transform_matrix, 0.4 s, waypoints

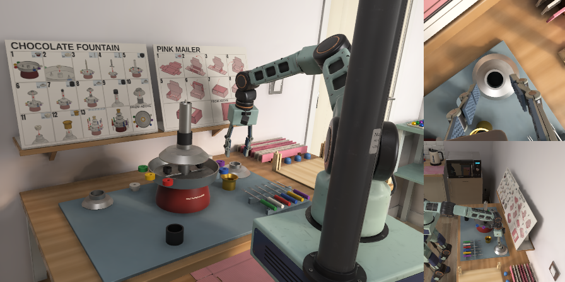R 694 -139 941, 20 -3 -98, -17 -99 0, 61. Base. Camera -390 497 1358, 86 -42 -29, -42 -90 5
matrix: 0.966 -0.169 0.196 0.694 -0.166 -0.986 -0.032 -0.139 0.199 -0.002 -0.980 0.941; gripper: 0.061
base: 0.000 0.000 0.000

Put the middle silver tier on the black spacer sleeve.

matrix: 0.967 -0.161 0.197 0.702 -0.157 -0.987 -0.039 -0.141 0.200 0.007 -0.980 0.901
